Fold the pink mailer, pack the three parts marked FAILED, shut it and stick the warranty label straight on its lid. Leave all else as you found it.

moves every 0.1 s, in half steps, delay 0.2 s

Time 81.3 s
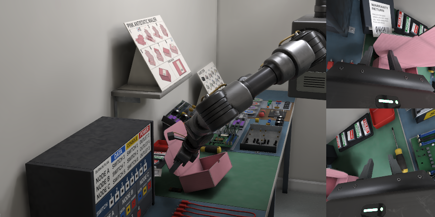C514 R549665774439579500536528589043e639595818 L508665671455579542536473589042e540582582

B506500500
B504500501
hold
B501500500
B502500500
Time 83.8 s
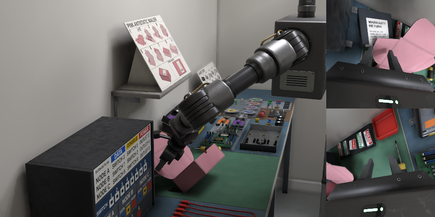C514 R535665779438579500535528589043e625595823 L495665676455579542535473589042e527582587

L529466495494496498497
L561436489486496495494
L588432486474506488500e458444536
L598454484462516481500e435438576
L580480488457518470500
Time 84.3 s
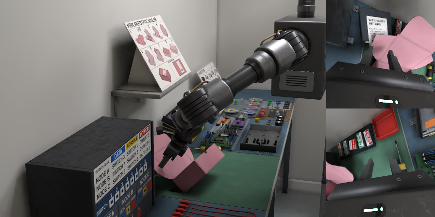C514 R535665779439579500535528589043e625595823 L501659675456581538533475591036e526579586

L557502491456516459500
L543516493456512452500
L542524491457512450497e464466603
L534540491471508465500e480488576
L523558493e498516536
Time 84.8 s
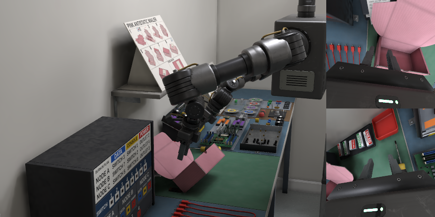C514 R535665780439579500535528589043e625595823 L519655672483598513542495591036e514569607

L518568493496500495500
L509558494
L504536495
L501516498
hold
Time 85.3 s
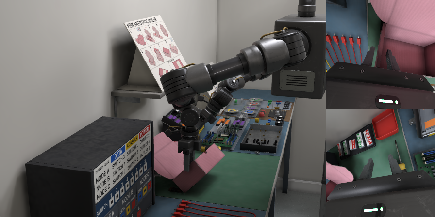C514 R535665779439579500535528589043e625595823 L524668670498600500545500589033e513572617

hold
hold
hold
hold
L498498499
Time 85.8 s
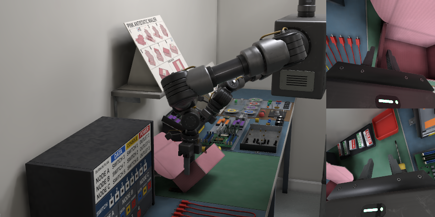C514 R535665779439579500535528589043e625595823 L524670670498600501545500589033e513573617

hold
hold
hold
L501500498500500500467
hold
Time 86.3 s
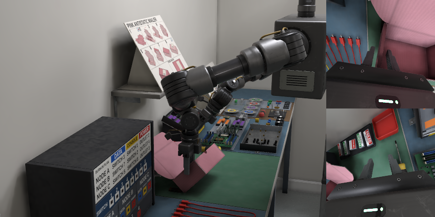C514 R535665779439579500535528589043e625595823 L524670670498600501545500589033e513573617

L500500500
hold
hold
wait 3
L514502495507500518500
L532504491516500535500
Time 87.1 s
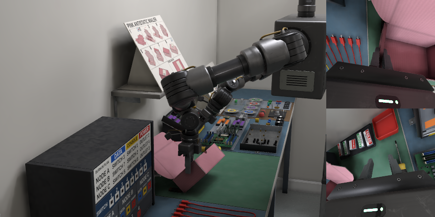C514 R535665779439579500535528589043e625595823 L524670670498600501545500589009e513573617

L556508489526498552500
L570510498530498560500e538580483
L582518507529496565500e535596529
L590522518529494565500e543606575
L591524529525494559500e562620590
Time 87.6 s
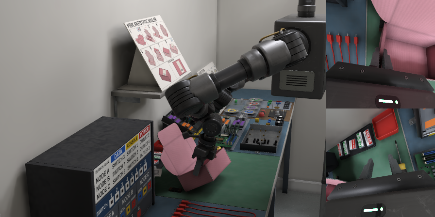C514 R535665779439579500535528589043e625595823 L533671669468594515544500590009e518582611

L591524536521494549500e575616590
L581518542514494531500e574594568
L570510540506494515500e562568544
L552508534502494504500
L537512528
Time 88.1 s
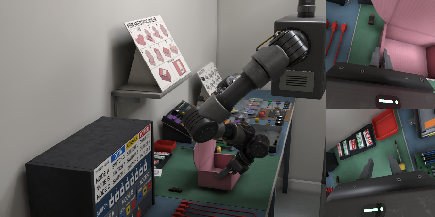C514 R535665780439579500535528589043e625595823 L555677675431567528538500592009e533609629

L523516520
L512514511500500500500
L506510502
hold
hold
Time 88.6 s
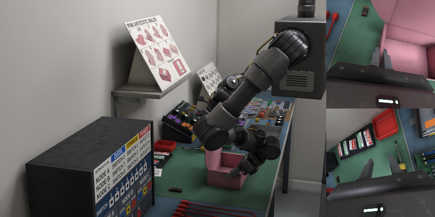C514 R535665779439579500535528589043e625595823 L563679681429565527536501593009e541617634

hold
L503506500501500498521
hold
hold
hold
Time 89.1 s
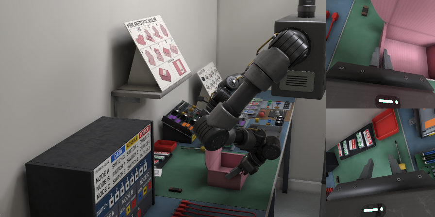C514 R535665779439579500535528589043e625595823 L564680681430566527536500593016e541617634

hold
hold
R484504488504500498500 L498482499498500499500
R450512467510500493500 L500444500496500495500
R418518446517498490500 L500410497495500486500
R401522435521498489500 L498396493494500478500
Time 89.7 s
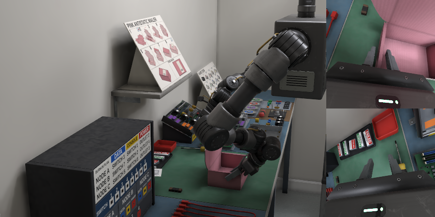C514 R535665779439579500535527590043e624596823 L564679681430566527536500593030e541617634

R405536446521496489500e387506404 L494402491493502477500
R413554469522488491500e407496414 L498420493493502480500
R430566497522482494500 L500446497495502486500
R449562511517480498500 L500472503498500493500
R468542516513486500500
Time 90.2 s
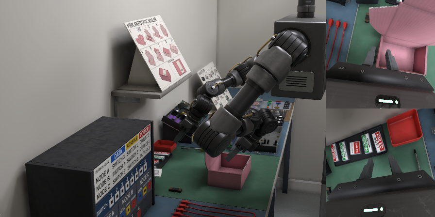C514 R513673767446583511533509594043e598598803 L563658680441578523536500593030e541615614

R486522509
hold
L501500498
hold
hold
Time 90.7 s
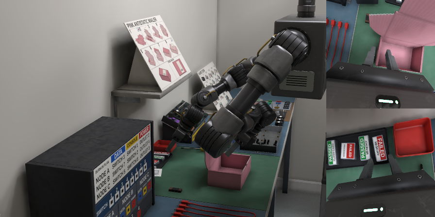C514 R505682769446583513524500597043e592599795 L563654680444580522536500593030e542615612

hold
hold
L502500501
hold
hold
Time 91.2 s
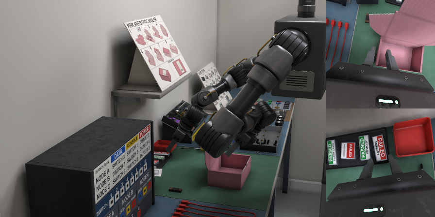C514 R505682769446583513524500597043e592599795 L563654680444580522536500593030e542615612

hold
L500502500
L500508493499500494500
L503522482497500488500e499490469
L506534469497498478500e498482446
L505544461499498472500e502474424
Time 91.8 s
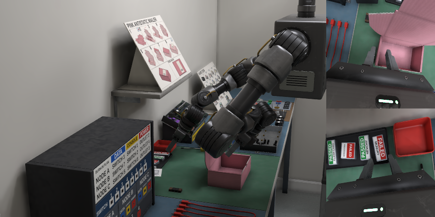C514 R505682769446583513524500597043e592599795 L564655680444580522536500593030e542615612

L499544454504498468500e506462402
L486538452511498468500e512450388
L471524453520496477500e517440385
L449508454527496488500e523434387
L432490454528496499500e525428394
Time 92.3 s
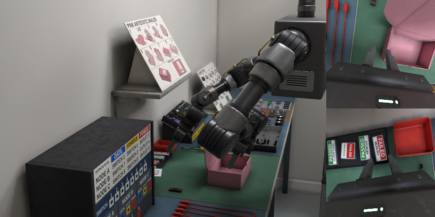C514 R505682769446583513524500597043e592599795 L563664670464591522533491594030e543607592

L418476453527496511500e526428407
L412464454526496519500e528432421
L424464458520498520500e524442438
L441468465514498518500e520458457
L466478479508498513500e513478477
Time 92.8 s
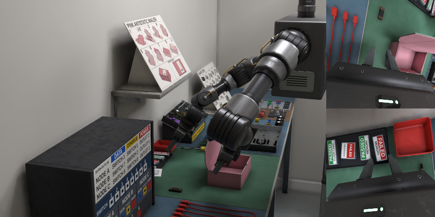C514 R505682769446583513524500597043e592599795 L547662659463584540531471591030e548590568

L484490491e507492490
hold
hold
hold
L494504505500500500503
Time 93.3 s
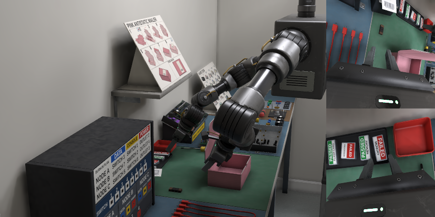C514 R505682769446583513524500597043e592599795 L538657654455578545532468589030e550584562

L453522525504500498500
L409540547507500498500
L376544561507500498500
L374536567
L372516573500500500500e427498580
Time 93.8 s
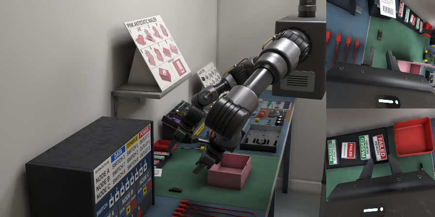C514 R505682769446583513524500597043e592599795 L528662661456576547532465588033e545584566

L380502579494500501504e426496592
R502498501 L396498597488500503500e423500615
L420506615480500503500
L446512635472500504500
L459520640468500506503
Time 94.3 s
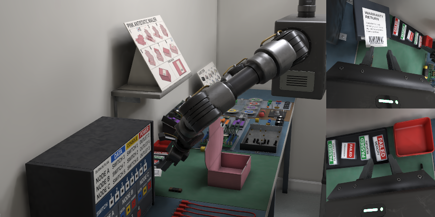C514 R505682769446583513524500597043e592599795 L499666681455578544533468589037e528584587

L461540628460498510500
L453562608455496513500e501530714
L454568571459494514500e520526683
L460560540468494513500
L476538512481496508500
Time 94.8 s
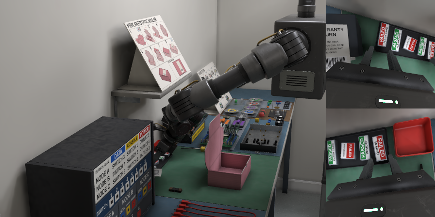C514 R505682769446583513524500597043e592599795 L487676712448583519532499595040e520591633

hold
hold
hold
hold
hold
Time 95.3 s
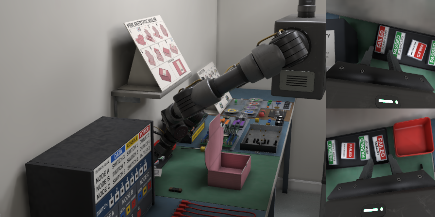C514 R505682769446583513524500597043e592599795 L483682715444582508530511595040e524593651

R485506506498500499500 L480506503498500499503
R470512510498500496503 L460514503498502496504
R459518511 L450520507
R462522511 L453524509
R475522506 L471524508
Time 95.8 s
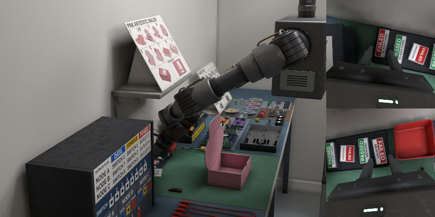C514 R502684771447584513524500597046e590598792 L478684715445583508531512594044e525593653

R492520504 L490520503
R500516500 L502514501
R502508501 L501510498
R501504498
hold
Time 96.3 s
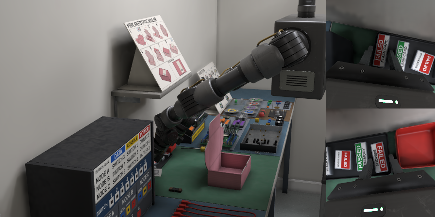C514 R497689772447584513524500597046e586599784 L473688717445583508531511594044e528595660

hold
hold
R501504498500500500497 L500500500500500500497
hold
R501504498498500499497
L500500500500500500497
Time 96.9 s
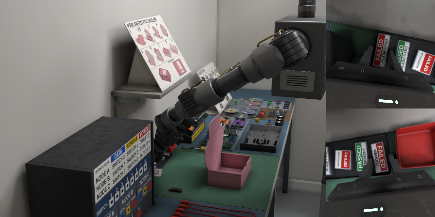C514 R497689772447584513524500597044e586600784 L473689717445583508531511594044e529596660

R500504497497500500497
L500500500500500500497
R500502500500500500497
L498500499500500500497
R500502497500500500497
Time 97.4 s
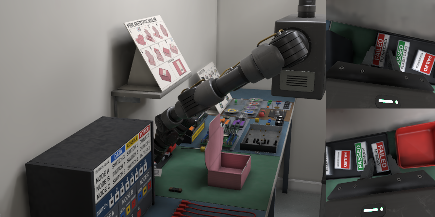C514 R497689772447584513524500597039e586600784 L473689717445583508531511594035e529596660

L498500499500500500497
hold
hold
R514482491 L529474495500500503500e481488468
R528462486498500503497 L558448486501500506500e467480435
R541446486498502506500e530488570 L576426472513502500500e458476393
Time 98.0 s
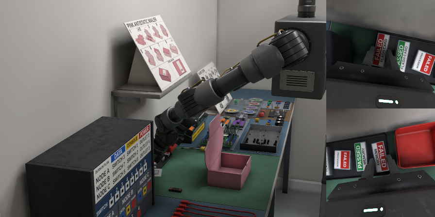C514 R497689772447584514524500597035e586600784 L473689717445583508531512594034e529595660

R551444486496506505500 L577416461531504489500e460474354
R556444485490508503500 L570418438542506481500e471470323
R560442487484514501500 L557438405542506484500e490470304
R564444496480514503500 L545460378538502489500e514472300
R569454512475510506500 L539474366534500491500
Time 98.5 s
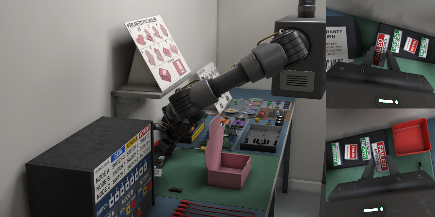C514 R507678768445583512527504596035e594598798 L489673709449583522533495594034e520590632

R574466528472506511500 L546480369530500493500
R578478536470502513500 L570488385524500495500
R583484536475500513500 L596496400515500496500e567488378
R585488524480500510500 L612502415510500497500e568496404
R586494512487500508500 L621506426e568506421
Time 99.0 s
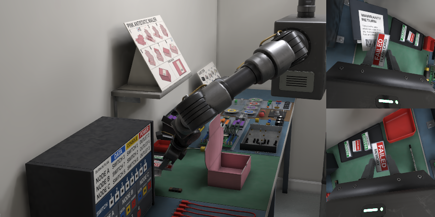C514 R524667771440580500533525591035e613598815 L500666679456578544532468589034e528584588

R584500501492500504500 L626510437502500501500e569522439
R588504494496500502500 L631512449498500503500e570540458
R587504491497500500500 L637512458495500504500
R588504489 L629506485492500504500
R586506485500500500500e563502510 L609498538
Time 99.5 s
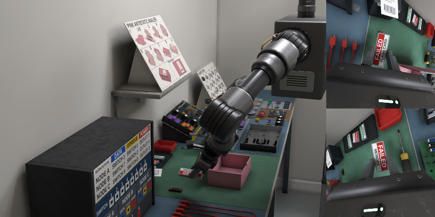C514 R546666774436576492532536588035e636597826 L530667661456577547532464588034e544587569

R582506482503500500500e555506504 L584492584495500504500
R574508478506500499500e550512497 L565492610493500502500e632670617
R570508478507500498500 L551494614492500501500e682662638
R568508476507500498500 L544498611490500500500e719638661
R567506475507500498500 L539502607489498502500e738602686
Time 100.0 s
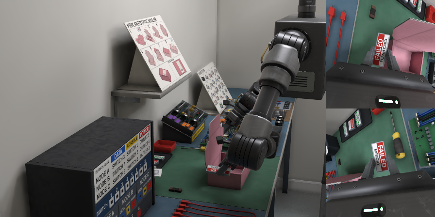C514 R566667769436577493532535588035e651598827 L555667671455578544534470589034e566616580

R563506477507500498500 L535504597487498500500e722556691
R552506481507500498500 L529504585487498500500e676520671
R538506486506500499500 L520502563490500500500e616498628
L509502534e558494569
R504500495
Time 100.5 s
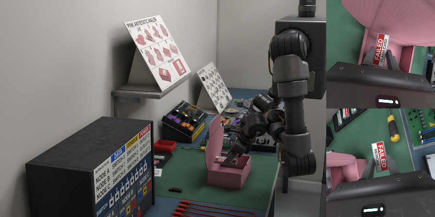C514 R582669764438579497533529590035e662604823 L565667695455582537534477591034e617637620

hold
hold
L494534511487500508500e525494524
L491570518473500512500e548486549
L494594518470500510500e544486548
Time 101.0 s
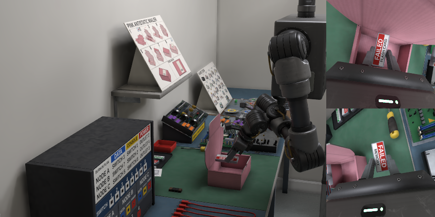C514 R584669762438579498532528590035e664606821 L566667699455582535534479592034e624637628

L497592510476500505500e515494529
L500570503486500502500e503498510
L500544497e503498500
L501522498e505498496
L501512498500500500506
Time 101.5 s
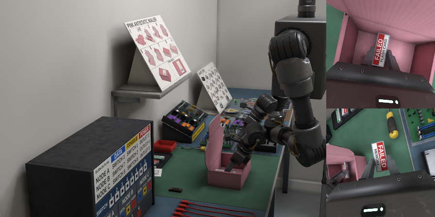C514 R584669763438579498532528590035e664606821 L564686703450584518534500594034e630635636

hold
L500502500
hold
L498490499503500500500
L501444498511500498500
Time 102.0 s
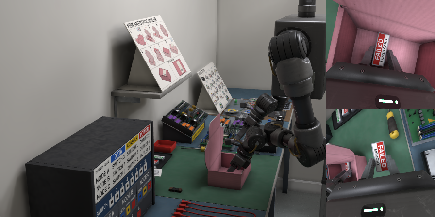C514 R584669763438579498532528590035e664606821 L565689702450584518534500594040e631635636

L503396490520500497503
L497384460530500493500e526492452
L487408428534500491505e505498391
L475446403529500495500e476494333
L465476393521500499500e446482296
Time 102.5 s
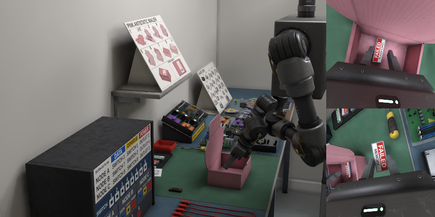C514 R584669763438579498532528590035e664606821 L565673700452583528534488593043e635633633

L463496394514498498500e415460280
L461502393511500498500e388436280
L458506396508500499503e380416304
L442510398508500499500e358402333
R500500497 L421510405507500498500e345396367
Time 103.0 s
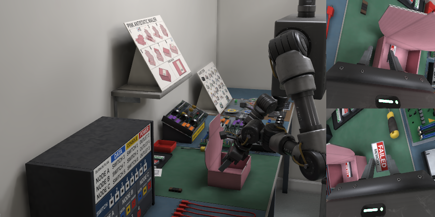C514 R584669762438579498532528590035e664606821 L556666675454578542533471590045e620627587

R499496472 L403506442505502496500e350422424
R498492436503502500500 L396498489505502496500e370460479
R498488413506502499500 L395492523505500496503e388490518
R497490408 L398490536504500498500e401504535
R494492408505500496500e530616285 L403490539504500498500e412510544
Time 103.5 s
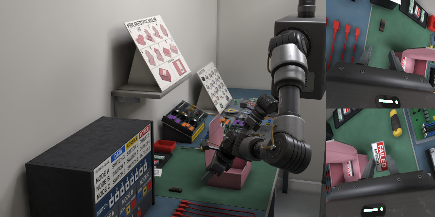C514 R584668757438578498533528590035e664612815 L537668659455577546533466588048e587608562

R485496404505502496500e537598239 L399492547e418516556
R476502399508502493500e534566210 L394494557500500500500e417522573
R468504396509502494500e519526213 L397496573496500502503
R462504391509500492500e488496255 L412498594490500503500
R462514398512500491500e462484325 L435500616488500503500
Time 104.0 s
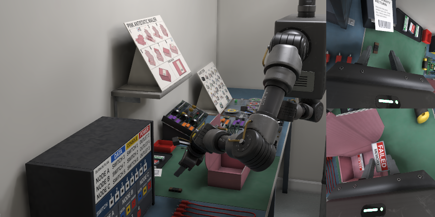C514 R580666733440580501533524591035e670637762 L511666670456576548532463587051e565611575

R465544433519500492500e455490413 L471504634485502504500
R476576472524500491500e463500477 L501508644483500502503
R486592495523500490500e474504501 L515508649482500504500
R494588498517500490500e476504515 L516506650482500504500
R498564499e486504519 L516508645482500504500
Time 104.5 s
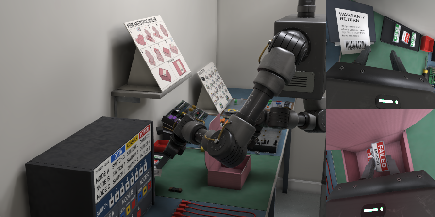C514 R572675714446584512535509593035e663636726 L498667698454579540534473590057e551620606

R500536500e496504519 L509516637482502504503
R502518501 L490540623480510507500
R502510501 L471560598480516510500
L458566559483516510500
L461556525490514507500
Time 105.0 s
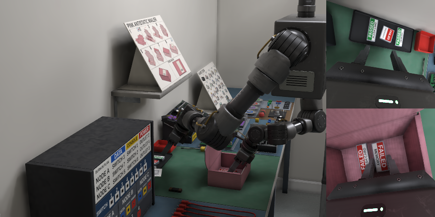C514 R571688713450585519535500594035e660637729 L501671733452583528536489593060e545618643

L475532503495510504500
L492512497
hold
hold
L480508507498500499500
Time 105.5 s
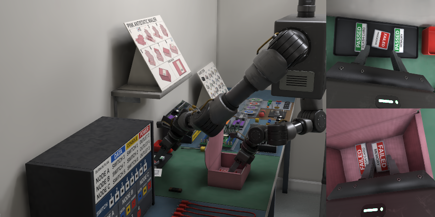C514 R571689713450585518535500594035e660637729 L494682741450583526546500589060e542612657

L462518514498500496500
L453524519
L458528519
L472524511
L489524504500502500500
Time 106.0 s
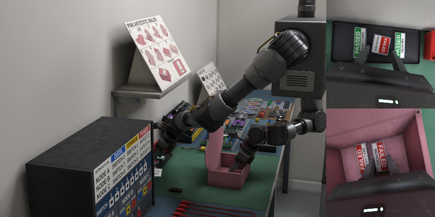C514 R571689713450585518535500594035e660637729 L488685744451584525546500589060e542609664

L498518499
L501510498
L501504498
L502502501
hold
